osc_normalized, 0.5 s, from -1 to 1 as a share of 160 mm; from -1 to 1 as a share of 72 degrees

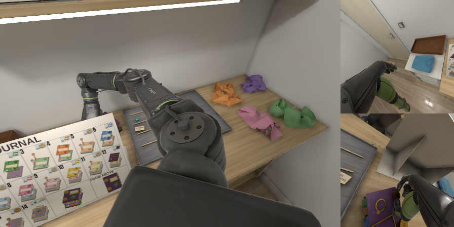R 476 -441 72, 2 -6 -100, -38 92 -7, 9, tips 13 31 108, 21 65 109, 6 45 69, -10 42 61, -22 40 56. L 498 221 524, 0 0 -100, -100 0 0, 96, tips 15 12 123, 21 -106 124, 4 -106 125, -13 -107 122, -28 -104 102. Base. Head -75 45. Camera 45 -80 623, 18 -69 -70, -97 -26 0

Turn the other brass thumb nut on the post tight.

[0.000, 0.000, 0.000, 0.000, 0.000, 0.000, 0.68, -0.004, -0.062, 0.013, -0.013, 0.077, 0.016, 0.000, 0.000, 0.000, 0.000, 0.000, 0.000, 0.000, 0.000, 0.000, 0.000, 0.000, 0.000, 0.000, 0.000, 0.000, -1.00, 0.000, 0.000, 0.000, 0.000, 0.000, 0.000, 0.000, 0.000, 0.000, 0.000, 0.000, 0.000, 0.000, 0.000, 0.000, 0.000, 0.000, 0.000, 0.000, 0.000]
